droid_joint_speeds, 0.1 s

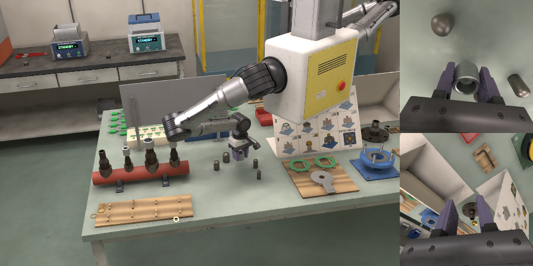R joints 8 109 -23 137 -87 66 9, 299 -420 338, 0 0 -100, 52 -85 0, 34. L joints 52 30 -106 118 43 -78 90, 281 84 47, 0 0 -100, 13 99 0, 38. Torso joints 468. Base. Camera -836 1116 1045, 70 -51 -50, -61 -79 -6

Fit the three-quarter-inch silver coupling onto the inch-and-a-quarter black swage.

[0.01, 0.01, -0.03, -0.01, 0.00, -0.02, -0.02, 0.64, 0.37, 0.45, 0.05, 0.36, 0.33, 0.02, -0.21, 0.69, 0.005, 0.000, 0.000, 0.00]
